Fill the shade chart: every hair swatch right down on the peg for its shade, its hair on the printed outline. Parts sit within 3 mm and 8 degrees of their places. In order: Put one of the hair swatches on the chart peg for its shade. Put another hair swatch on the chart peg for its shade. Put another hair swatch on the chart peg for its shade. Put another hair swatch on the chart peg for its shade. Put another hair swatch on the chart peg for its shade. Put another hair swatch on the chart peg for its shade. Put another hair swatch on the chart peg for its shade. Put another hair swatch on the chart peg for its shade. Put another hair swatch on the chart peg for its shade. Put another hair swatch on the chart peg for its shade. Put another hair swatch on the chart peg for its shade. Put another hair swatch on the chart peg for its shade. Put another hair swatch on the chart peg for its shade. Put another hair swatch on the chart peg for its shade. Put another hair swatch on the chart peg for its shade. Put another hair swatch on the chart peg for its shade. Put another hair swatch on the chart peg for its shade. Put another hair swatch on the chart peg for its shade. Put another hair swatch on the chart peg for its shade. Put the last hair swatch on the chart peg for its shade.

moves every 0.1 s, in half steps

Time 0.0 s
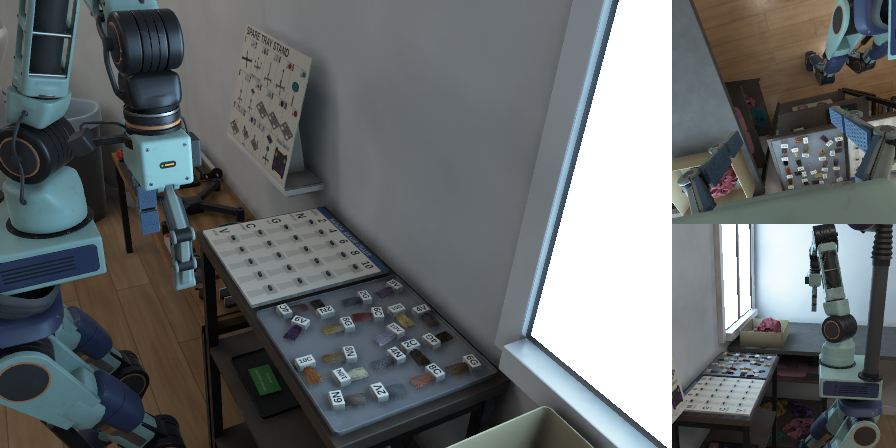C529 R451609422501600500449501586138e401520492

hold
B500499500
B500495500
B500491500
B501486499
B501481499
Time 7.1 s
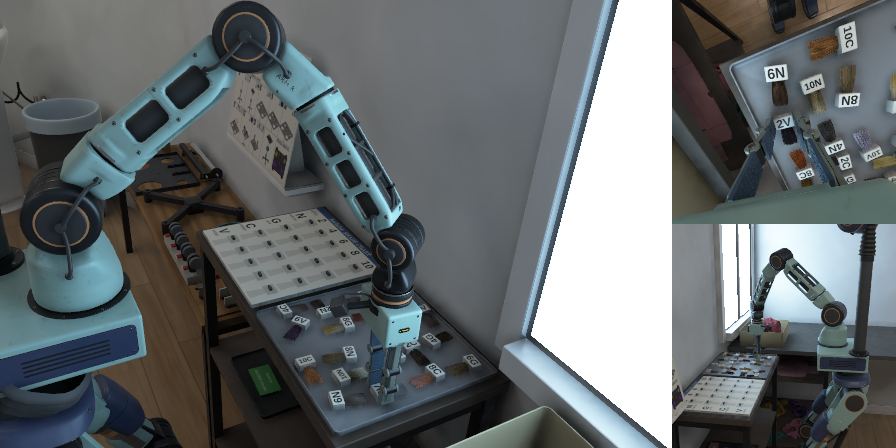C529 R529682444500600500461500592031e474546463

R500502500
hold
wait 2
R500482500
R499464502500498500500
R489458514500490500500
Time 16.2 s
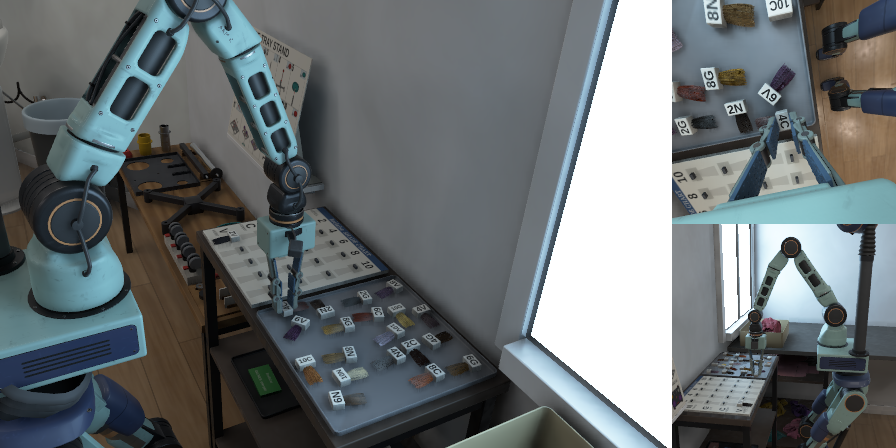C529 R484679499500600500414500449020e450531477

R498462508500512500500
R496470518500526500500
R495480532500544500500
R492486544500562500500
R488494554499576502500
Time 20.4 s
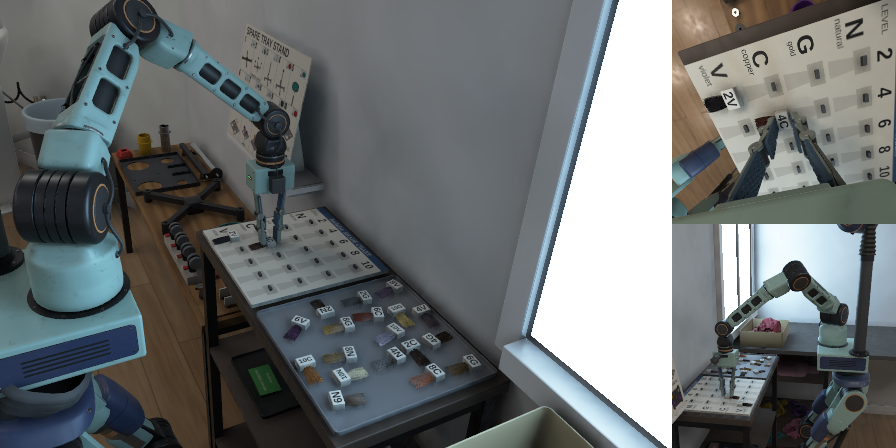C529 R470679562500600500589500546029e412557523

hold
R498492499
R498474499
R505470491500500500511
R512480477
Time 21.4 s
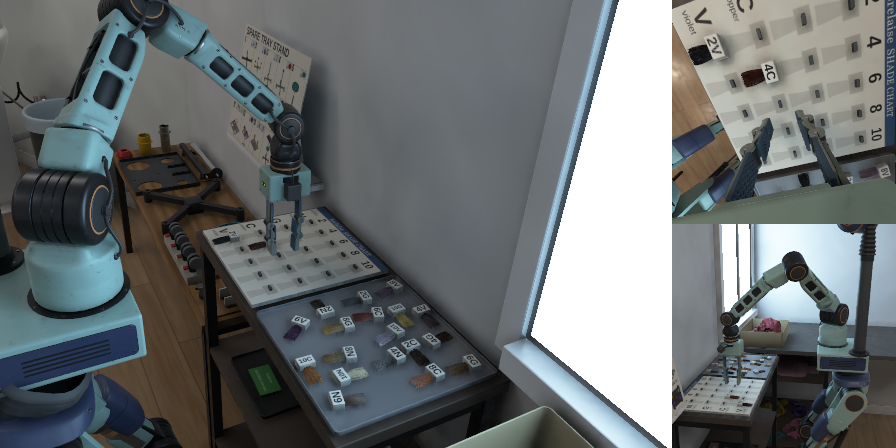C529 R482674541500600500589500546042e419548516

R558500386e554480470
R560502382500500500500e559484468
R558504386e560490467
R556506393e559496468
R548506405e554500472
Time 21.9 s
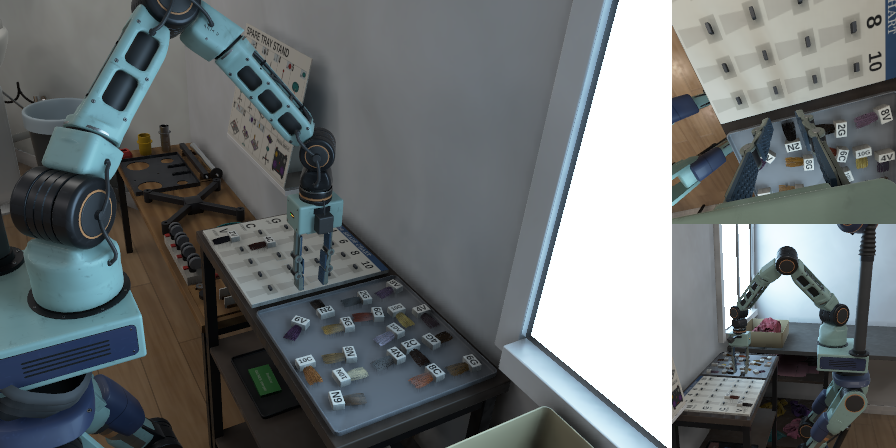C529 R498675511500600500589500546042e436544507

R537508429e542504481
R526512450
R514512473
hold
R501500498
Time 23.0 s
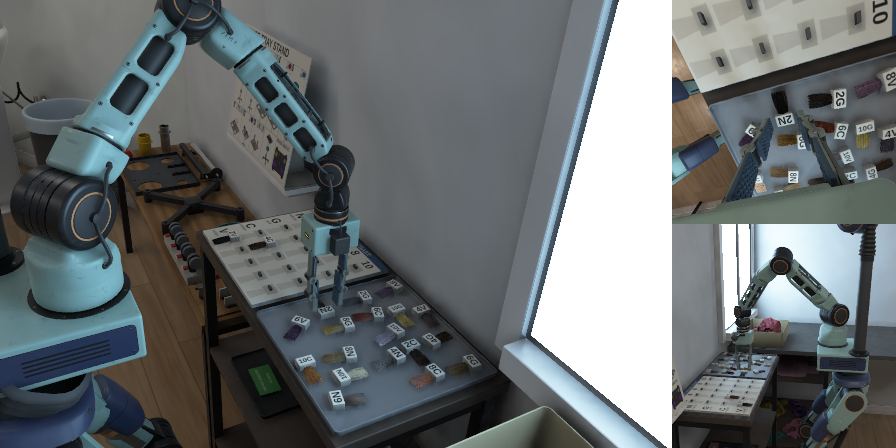C529 R504678499500600500589500546042e443545504

R504518498
R501522498500500500460
R500516500500500500460
R500508500500500500460
hold
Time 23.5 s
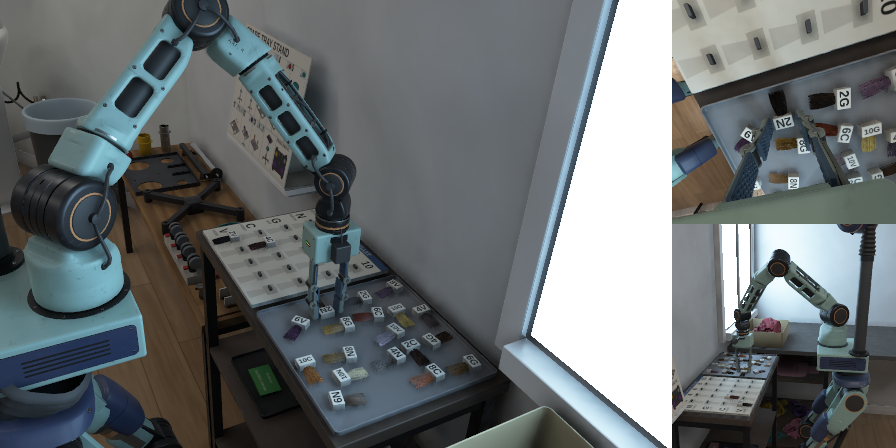C529 R505682498500600500589500546042e446547505

hold
R500500500500500500463
hold
hold
hold
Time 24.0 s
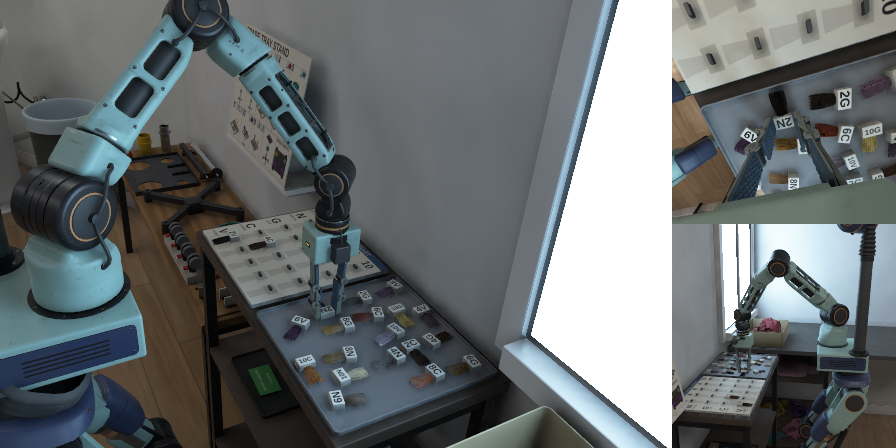C529 R505682498500600500589500546031e446547505

R500480500
R499462502500498500500
R498460518500490500500
R495472539500482500500
R494480567498468499500
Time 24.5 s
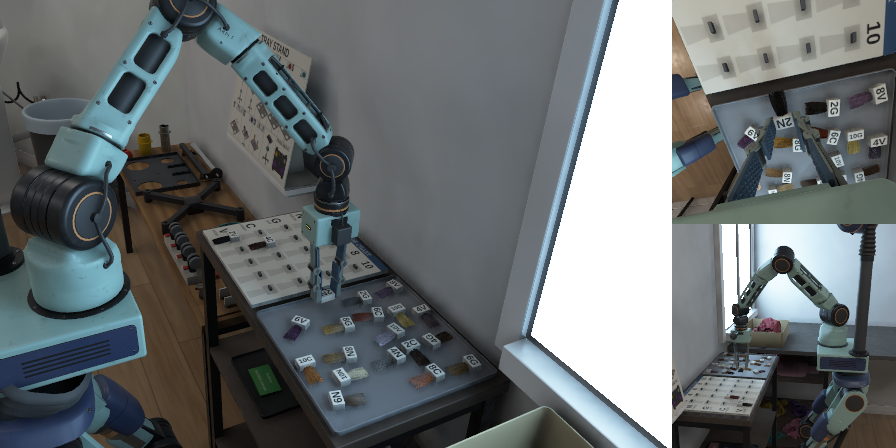C529 R504674504500600500584500554031e441543504

R490486593500454500500
R490494616500444500500
R489500629500438500500e482524533
R487500637502432501500e485530536
R486500634502432501500
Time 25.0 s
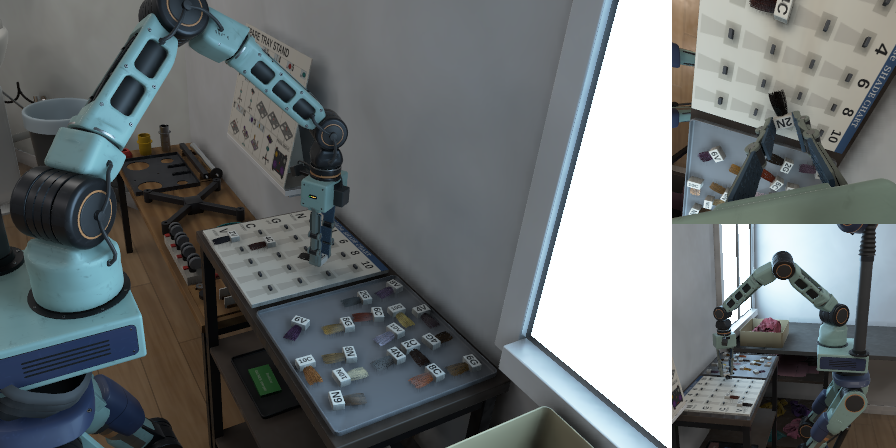C529 R500673538499600499541501591031e436548511

R489500634503434499500
R489500634503436499500
R488500635503434499500
R488502631503436499500
R489506622503440499500
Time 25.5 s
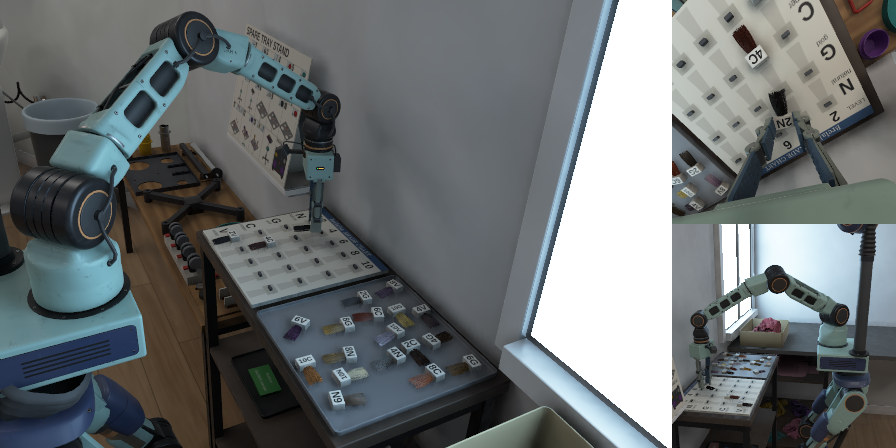C529 R496673574500600499481501598031e437562520

R493508604503450499500
R495508577503462499500
R496508556502472501500
R498508534502484501500
R500508519502492501500
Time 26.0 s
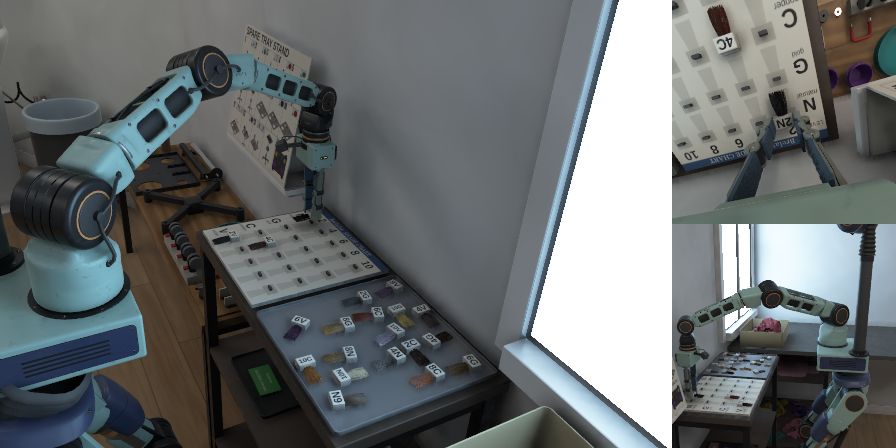C529 R494676590500600499454501589031e442577526

R500504507503496499500
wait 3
R500500500
hold
hold
R499508502
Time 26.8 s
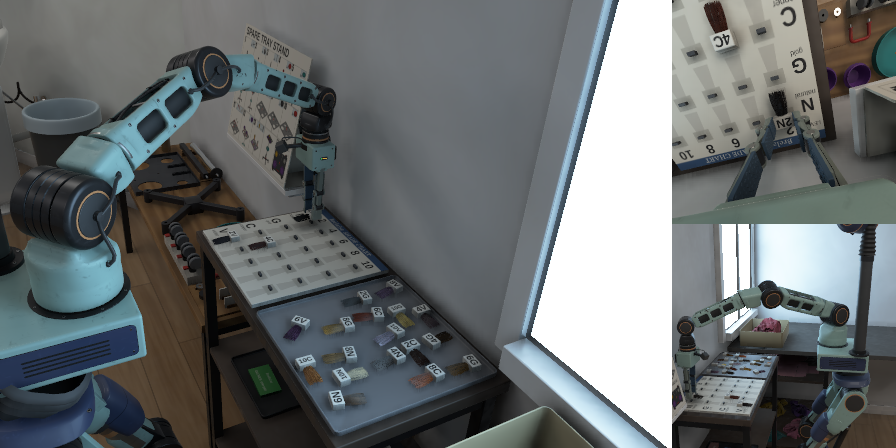C529 R494676591500600500453500588031e442577526

R495516504
R497518505
R499516502
R500514500
R500512500
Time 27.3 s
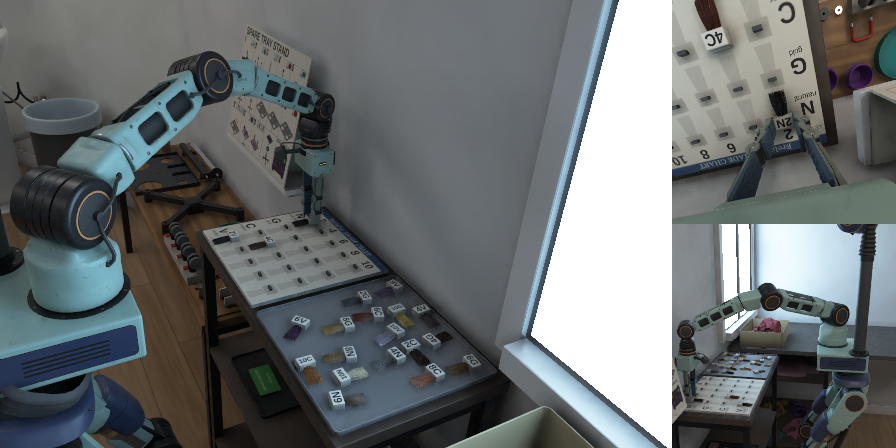C529 R493680592500600500453500588031e442579527

R500508500
hold
hold
R500504500500500500511
hold
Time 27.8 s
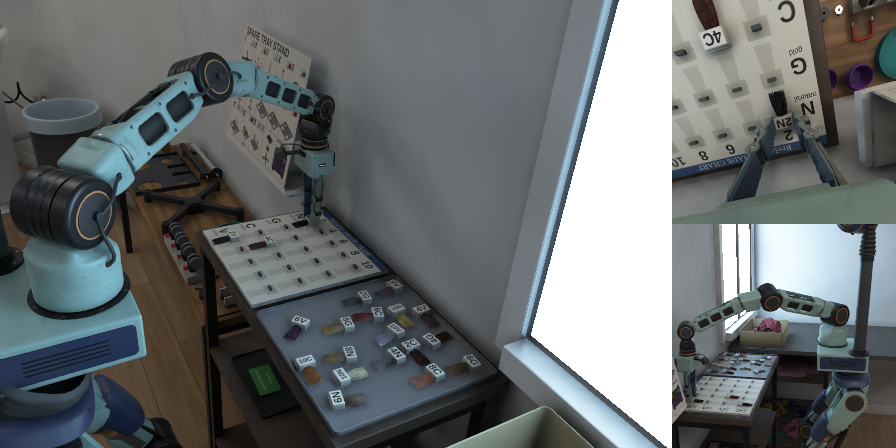C529 R493681592500600500453500588034e442580527

hold
hold
R500488500
R500472500
R505466491500500500495
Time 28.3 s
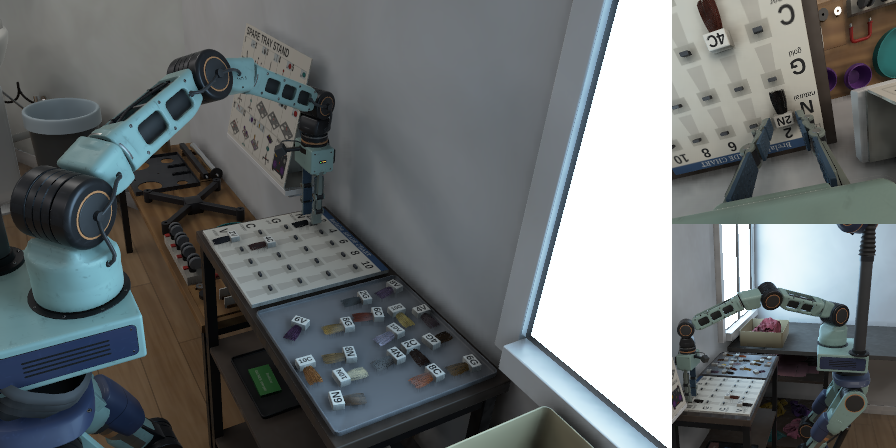C529 R493677592500600500453500588042e442578526

R514476478501498498500e493474496
R528490458502496497500
R542494439502494497500
R557496418503494495500
R566498404504492493500
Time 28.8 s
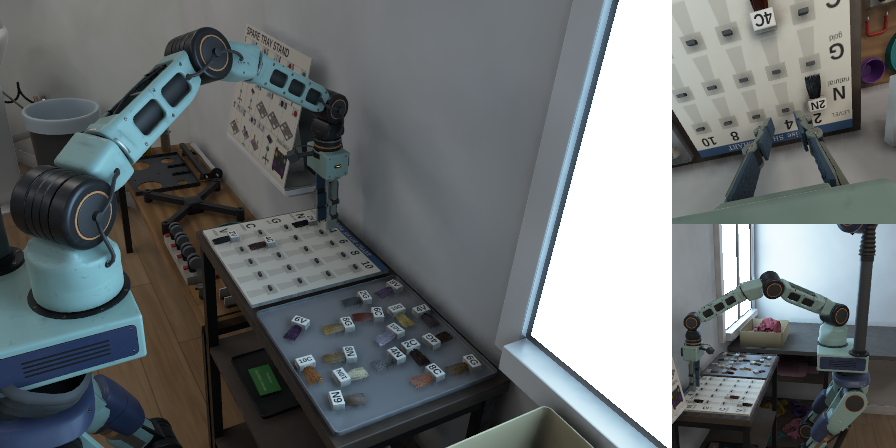C529 R504675576504600503449499586038e443568521

R568500396504490490500
R569500395502490492500
R570500393504490493500
R570500393504490493500
R568500396505492491500
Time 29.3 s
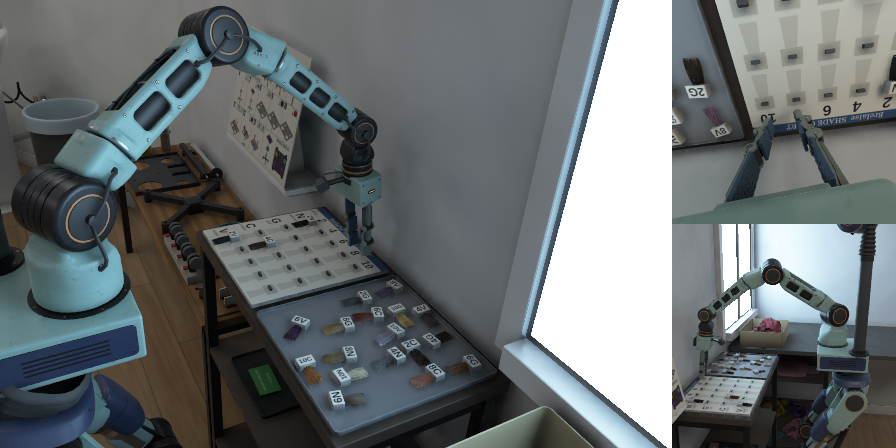C529 R524675548510599508441500581038e452556508

R571502396505492491500e541480448
R566504400504492493500
R557506415503492495500
R543508437503494495500
R530510455502496497500
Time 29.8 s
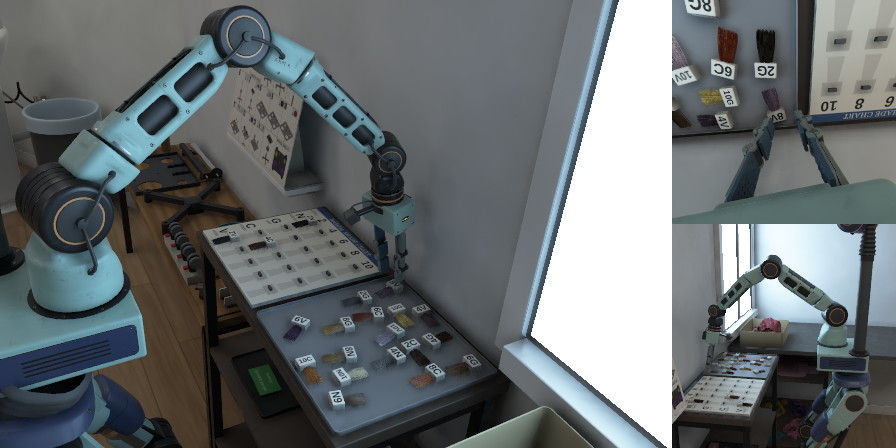C529 R540676525515598513436500577038e463552495

R516510477
R505506491
hold
hold
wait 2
R499506502
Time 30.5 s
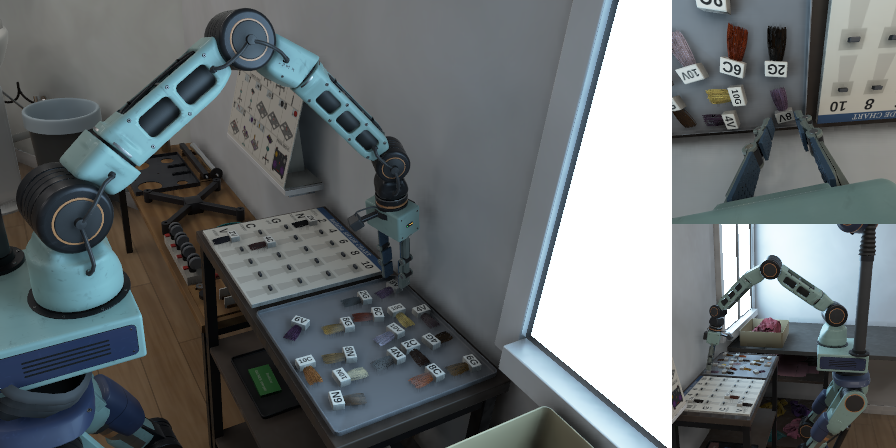C529 R541677524515598513436500576038e465553493

R498514503501500498500
R498520503
R500522500
R500514500
hold
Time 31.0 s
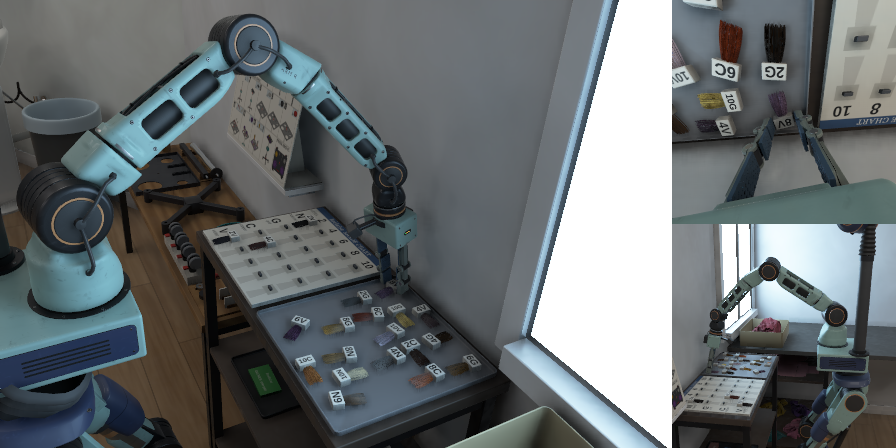C529 R541682524516598513436500577037e467555493

hold
R500500500500500500463
hold
hold
hold
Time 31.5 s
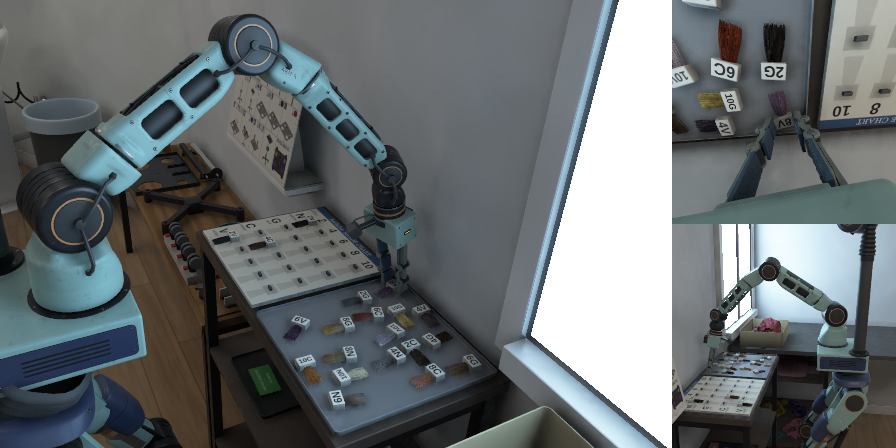C529 R540682524516598514436500577031e467555493

hold
hold
R501480498
R498462499
R481460500
R460474504499504502500
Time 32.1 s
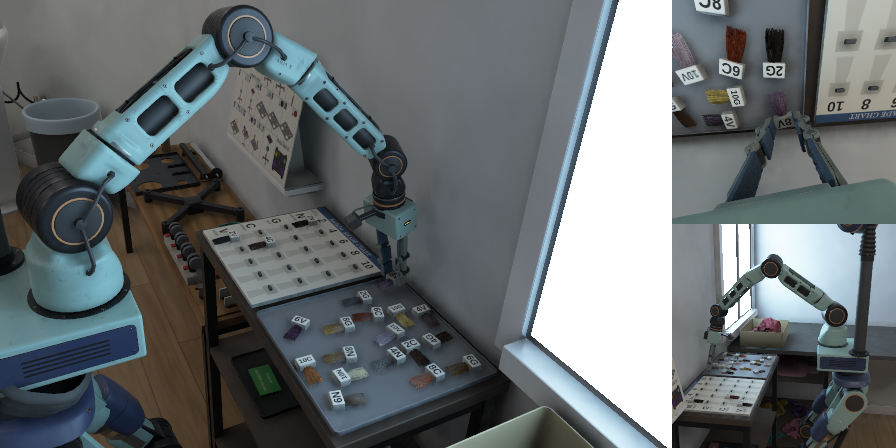C529 R539676524516598514436500577031e464551492

R436482508500506500500
R412486510500506500500
R392492512499508502500
R378498512499510502500
R373502512499510502500e420462517
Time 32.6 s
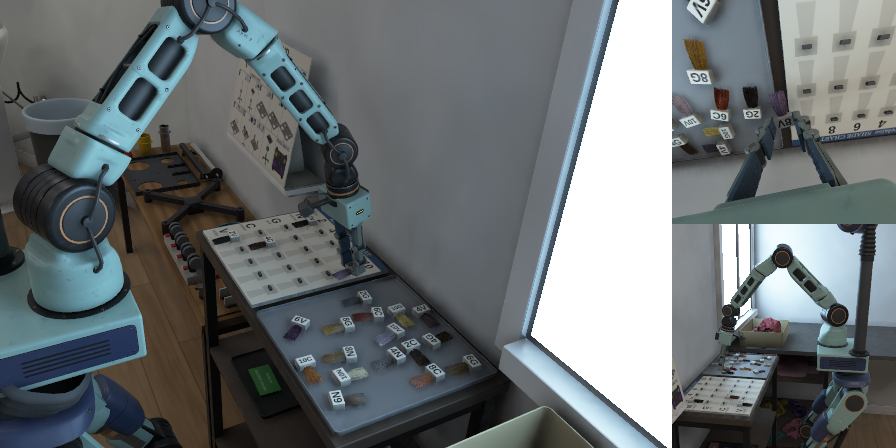C529 R514673526517598513441500581031e448539493

R372502511499510502500e418468515
R371504512499510502500e418472511
R373504512497510501500e421476510
R385506512499510502500e428482510
R402508511499508502500e438490509
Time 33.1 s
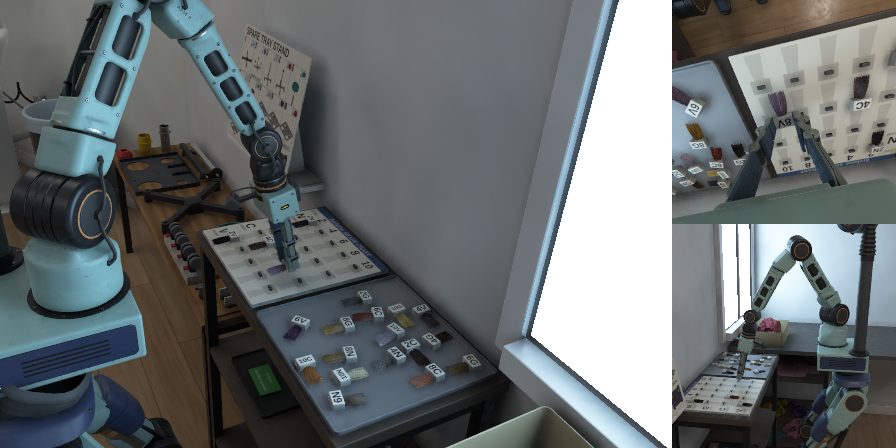C529 R480673528519598511449500586031e426531495

R426510506499506502500
R447508503499504502500
R467508504
R482508503
hold
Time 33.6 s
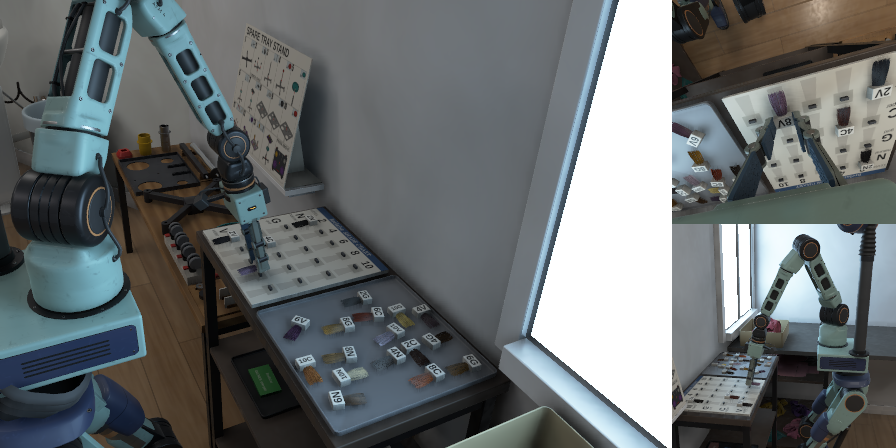C529 R467676529519598510452500588031e418531497

hold
R500500500
hold
hold
R502506497500502500500
R503510495
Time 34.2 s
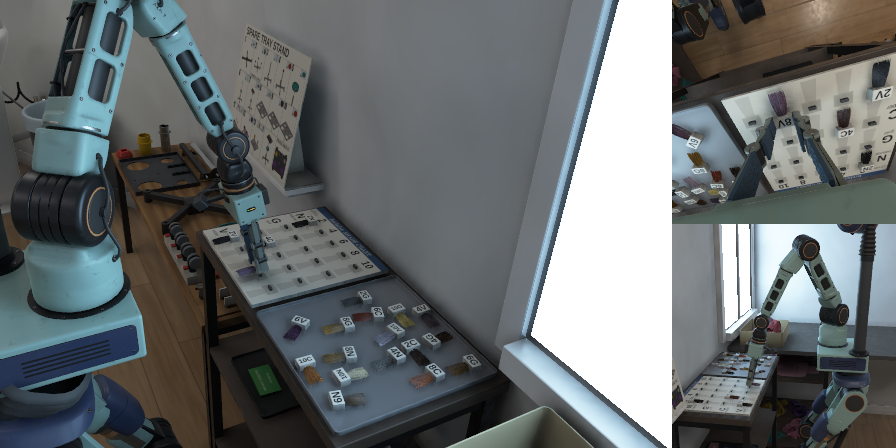C529 R467676529519598510453500588031e419531497

R502512497
R501512498
R500514500
R500512500
R500508500
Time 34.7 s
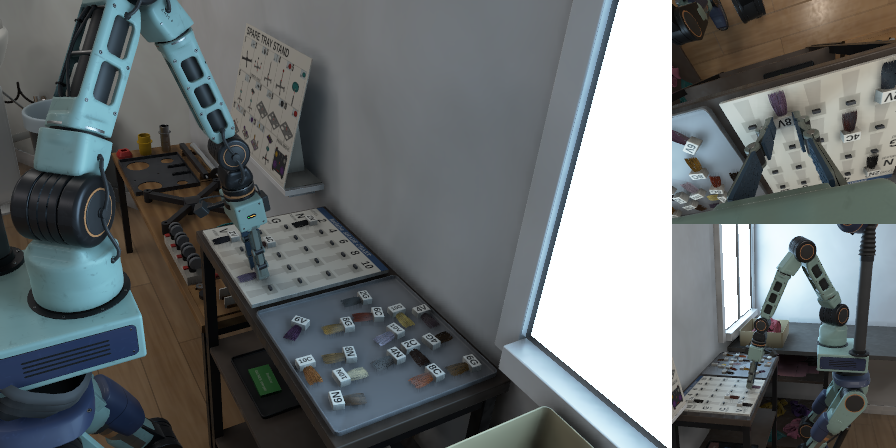C529 R467679528519598510453500588031e422532499

hold
hold
R500504500500500500511
hold
hold
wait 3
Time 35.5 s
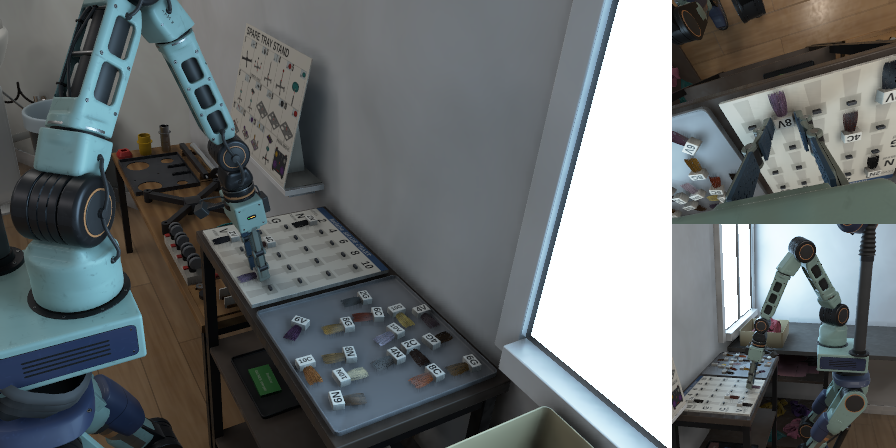C529 R468680528519598510453500588042e422533499

hold
hold
R500490500
R498472499
R502468492499498502500
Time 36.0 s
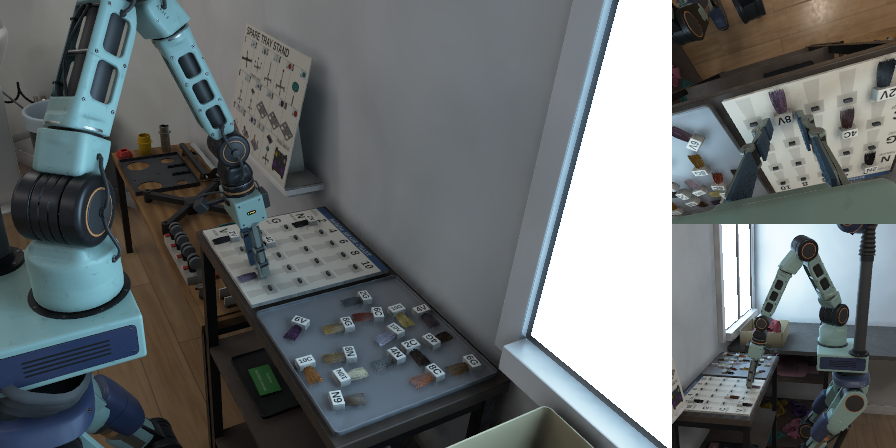C529 R467676528519598510453500588043e420531497

R510480483498492503500
R525492466497482505500
R534496448496474507500
R543498430495468509500
R550500418492462509500
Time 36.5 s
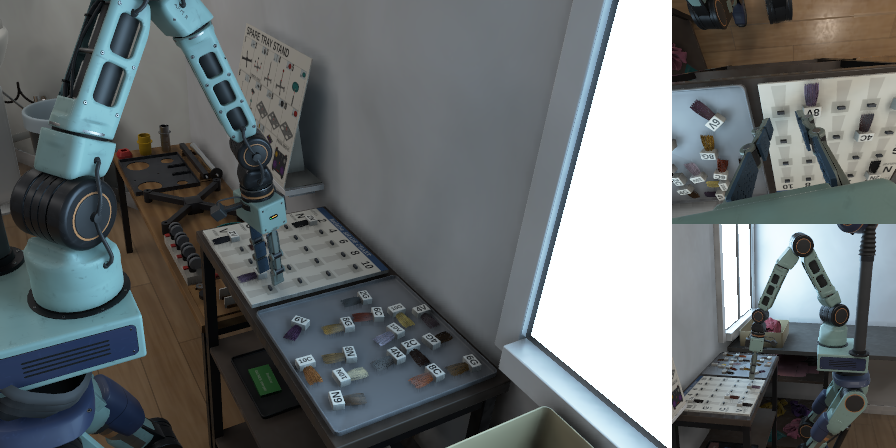C529 R476674515511599509435500576043e430528488

R554502411491458511500
R556502412489456510500
R552504415490458508500
R545508427491464506500
R534512441491474504500
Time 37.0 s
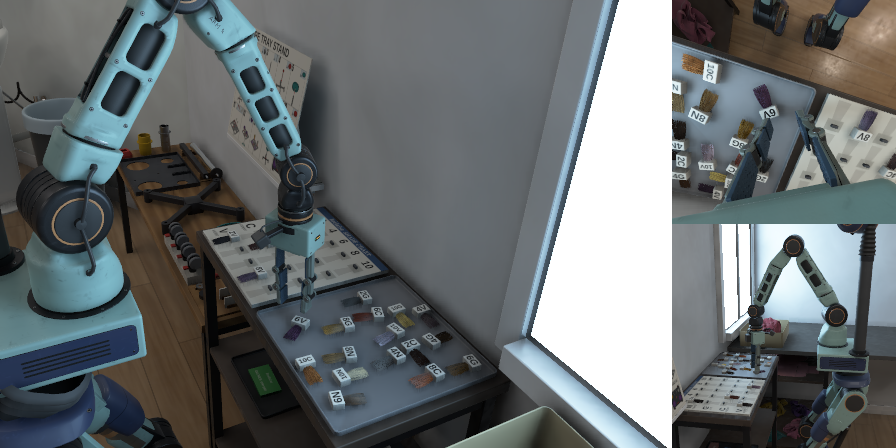C529 R490676493500600503412499547043e446529477

R524514461495482501500
R513512480497490501500
hold
R500500500498500499500
R500500500
